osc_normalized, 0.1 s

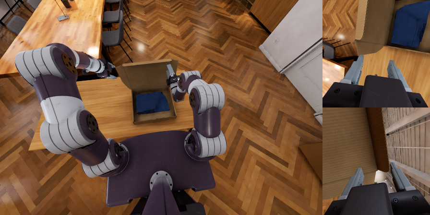R 619 -152 389, 95 17 26, -26 0 97, 67. L 582 222 452, 48 -26 -84, -87 0 -50, 60. Base. Camera 7 -8 1006, 45 -7 -89, -14 -99 0

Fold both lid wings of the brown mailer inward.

[-0.029, -0.052, 0.002, -0.008, 0.078, 0.036, -0.43, -0.002, -0.002, 0.001, 0.000, 0.000, 0.000, -0.28, 0.000, 0.000, 0.000]
